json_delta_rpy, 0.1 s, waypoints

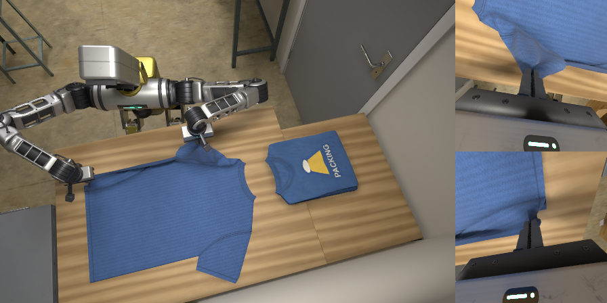R 381 -189 77, -14 -3 -99, 18 -98 0, 3. L 269 264 161, -3 -1 -100, 18 -98 1, 4. Base. Camera 743 324 1223, -37 5 -93, 5 100 3

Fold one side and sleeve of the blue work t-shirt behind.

{"right": {"position": {"x": -0.4, "y": 0.2, "z": -0.1}, "rotation": {"roll": -0.2, "pitch": -0.4, "yaw": 0.0}, "grip": 0.04}, "left": {"position": {"x": -0.2, "y": 0.6, "z": -0.1}, "rotation": {"roll": 0.4, "pitch": -0.2, "yaw": 0.0}, "grip": 0.00}, "base": {"forward": -0.1, "left": 0.5, "turn_left": 0.0}}
